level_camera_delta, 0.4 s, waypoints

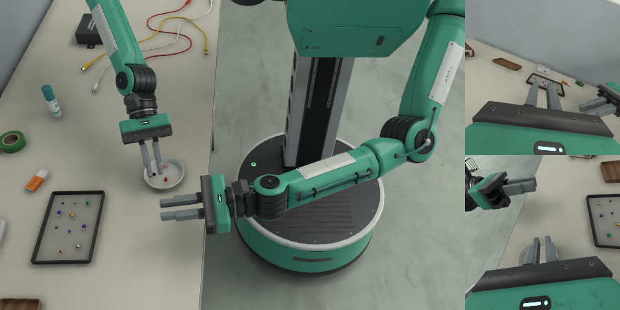R -176 776 646, 21 60 -77, -96 0 -26, 12. L -132 735 512, -99 0 -14, -14 -16 98, 18. Camera 830, 0 75 67, 100 0 0

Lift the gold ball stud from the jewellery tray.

R427489458528490513500 L500499502553500508500
